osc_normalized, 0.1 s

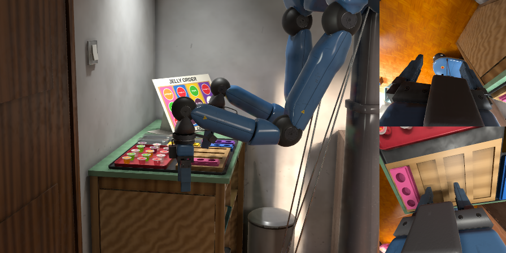R 419 -208 76, 21 -6 -98, -28 -96 -1, 54. L 545 224 58, 0 0 -100, 0 -100 0, 94. Base. Camera 680 1712 524, -10 -98 -19, -99 10 1

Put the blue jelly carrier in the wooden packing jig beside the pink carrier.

[-0.048, -0.132, 0.000, 0.000, 0.000, 0.000, -0.15, 0.000, 0.000, 0.000, 0.000, 0.000, 0.000, -1.00, 0.000, 0.000, 0.000]
